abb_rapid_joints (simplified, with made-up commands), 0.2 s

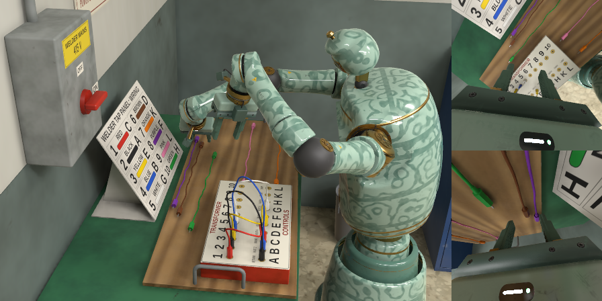R joints 112 -5 -110 43 135 -137 5, 646 -125 60, 0 -60 -80, 100 1 0, 52. L joints 141 57 -88 104 153 -123 32, 507 269 283, 26 -13 -96, -86 -48 -17, 52. Torso joints 184. Base. Camera 336 1649 993, 11 -87 -48, -99 -13 1
T_ROB_R: MoveAbsJ [112.2,-5.2,-109.8,43.5,134.9,-137.1,5.4], v10, fine, tool0;
T_ROB_R: g_MoveTo 51.6;
T_ROB_L: MoveAbsJ [140.5,56.8,-87.9,103.8,152.7,-123.1,31.7], v10, fine, tool0;
T_ROB_L: g_MoveTo 51.6;
Set_torso [183.7];
Set_base [0.0,0.0,0.0];

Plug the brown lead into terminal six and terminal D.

T_ROB_R: MoveAbsJ [111.3,-6.1,-111.6,42.6,134.5,-138.4,6.2], v50, fine, tool0;
T_ROB_R: g_MoveTo 20.6;
T_ROB_L: MoveAbsJ [140.5,56.8,-87.9,103.8,152.7,-123.1,31.6], v10, fine, tool0;
Set_base [0.2,-0.2,0.0];
